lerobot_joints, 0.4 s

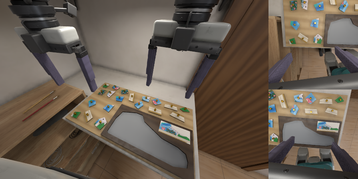R joints 130 16 -98 89 -50 95 -95, 387 -29 284, -3 1 -100, -24 -97 0, 111. L joints -11 131 36 115 -45 89 -139, 341 279 271, 0 0 -100, 0 -100 0, 128. Torso joints 351. Base. Camera 151 21 467, 72 18 -67, 24 -97 0
{"right_j1.pos": 129.6, "right_j2.pos": 16.3, "right_j3.pos": -98.2, "right_j4.pos": 88.9, "right_j5.pos": -50.2, "right_j6.pos": 94.6, "right_j7.pos": -94.8, "right_grip.pos": 87, "left_j1.pos": -10.9, "left_j2.pos": 131.1, "left_j3.pos": 35.7, "left_j4.pos": 114.6, "left_j5.pos": -45.4, "left_j6.pos": 89.0, "left_j7.pos": -138.5, "left_grip.pos": 100, "t1.pos": 350.8, "forward.pos": 0.0, "left.pos": 0.0, "turn_left.pos": 0.0}

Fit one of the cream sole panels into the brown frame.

{"right_j1.pos": 126.1, "right_j2.pos": 22.5, "right_j3.pos": -109.0, "right_j4.pos": 91.9, "right_j5.pos": -50.6, "right_j6.pos": 83.7, "right_j7.pos": -70.4, "right_grip.pos": 38, "left_j1.pos": -10.9, "left_j2.pos": 131.2, "left_j3.pos": 35.7, "left_j4.pos": 114.5, "left_j5.pos": -45.3, "left_j6.pos": 89.1, "left_j7.pos": -138.6, "left_grip.pos": 100, "t1.pos": 350.1, "forward.pos": 0.0, "left.pos": 0.0, "turn_left.pos": 0.0}
